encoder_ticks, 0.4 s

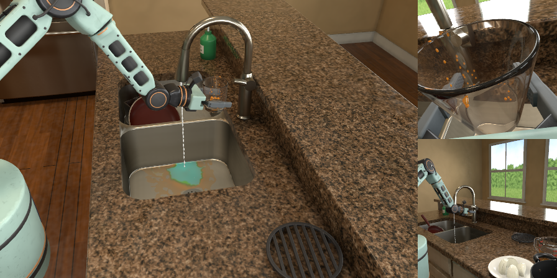R joints 5 54 -17 101 -159 46 5, 734 -299 142, 79 -55 -26, -57 -82 0, 74. Torso joints 251. Camera -175 -826 764, 67 43 -60, 54 -84 1
2105,2663,1850,3197,234,2569,2100,74,251

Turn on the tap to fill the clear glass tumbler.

2029,2669,1881,3357,308,2726,2114,56,251
